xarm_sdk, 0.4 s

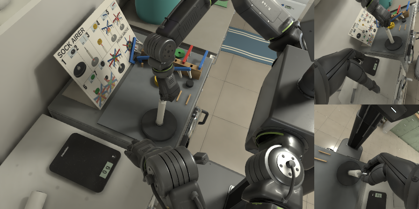R 412 23 243, 33 -11 -94, -89 29 -35, 6, tips 11 28 104, 20 46 106, 5 47 105, -8 34 51, -18 33 46. L 337 306 343, -6 5 -100, -82 57 8, 81, tips 13 10 103, 18 -89 104, 3 -90 105, -11 -90 102, -24 -88 86. Base. Camera 264 512 939, 18 -52 -83, -91 -42 7
right.set_servo_cartesian([411.5, 23.4, 242.8, -159.7, -0.2, -108.3])
right.set_gripper_position(64)
right.move_thumb(10.7, 28.0, 104.3)
right.move_index(20.3, 46.3, 105.6)
right.move_middle(5.0, 47.0, 105.1)
right.move_ring(-7.9, 33.7, 51.2)
right.move_little(-17.7, 33.4, 46.4)
left.set_servo_cartesian([336.8, 306.1, 343.4, 175.2, 0.4, -124.9])
left.set_gripper_position(850)
left.move_thumb(12.6, 10.4, 103.3)
left.move_index(17.7, -89.1, 104.2)
left.move_middle(3.3, -89.6, 105.2)
left.move_ring(-10.5, -90.1, 102.1)
left.move_little(-23.7, -87.9, 85.7)
base.move(0.0, 0.0, 0.0)

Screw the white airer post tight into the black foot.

right.set_servo_cartesian([412.7, 23.7, 242.9, -159.8, 0.3, -171.0])
right.set_gripper_position(0)
right.move_thumb(14.7, 41.0, 100.3)
right.move_index(19.2, 40.2, 103.6)
right.move_middle(5.0, 42.9, 103.1)
right.move_ring(-7.9, 34.6, 48.1)
right.move_little(-17.8, 34.4, 43.9)
left.set_servo_cartesian([337.1, 305.8, 343.4, 175.2, 0.4, -124.9])
base.move(-0.1, 0.0, 0.0)
